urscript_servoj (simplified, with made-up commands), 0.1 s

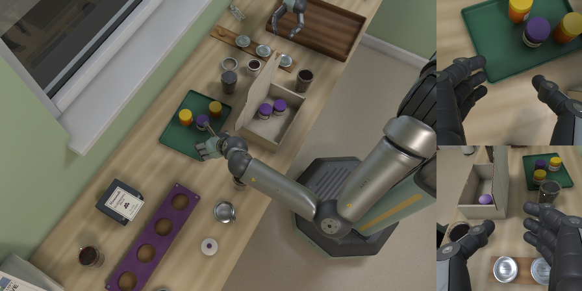R joints 76 20 -114 44 -31 67 124, 617 -51 215, -25 83 -50, 96 28 -1, 37, tips 0 -29 145, 23 26 146, 0 26 146, -23 26 146. L joints -7 42 8 93 -48 -30 140, 541 451 117, 58 -10 -81, -16 -99 0, 60, tips 0 40 145, 23 -38 146, 0 -38 147, -23 -38 146. Torso joints 871. Base. Camera 145 828 1288, 28 -30 -91, -74 -68 0
right: servoj([1.3225, 0.3435, -1.9854, 0.7594, -0.5351, 1.1730, 2.1708])
right: rq_move(180)
right: set_thumb([0.000, -0.029, 0.145])
right: set_index([0.023, 0.026, 0.146])
right: set_middle([0.000, 0.026, 0.146])
right: set_ring([-0.023, 0.026, 0.146])
left: servoj([-0.1247, 0.7391, 0.1309, 1.6186, -0.8423, -0.5243, 2.4409])
left: rq_move(134)
left: set_thumb([0.000, 0.040, 0.145])
left: set_index([0.023, -0.038, 0.146])
left: set_middle([0.000, -0.038, 0.147])
left: set_ring([-0.023, -0.038, 0.146])
set_torso([0.871])
set_base([0.000, 0.000, 0.0000])

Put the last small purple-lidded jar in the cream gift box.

right: servoj([1.3224, 0.3433, -1.9856, 0.7592, -0.5351, 1.1740, 2.1707])
right: rq_move(179)
right: set_thumb([0.000, -0.028, 0.144])
right: set_index([0.023, 0.027, 0.146])
right: set_middle([0.000, 0.027, 0.146])
right: set_ring([-0.023, 0.027, 0.146])
left: servoj([0.0487, 0.7023, 0.0100, 1.4861, -0.8590, -0.5181, 2.3542])
left: set_index([0.023, -0.037, 0.146])
set_base([0.000, 0.000, -0.0002])
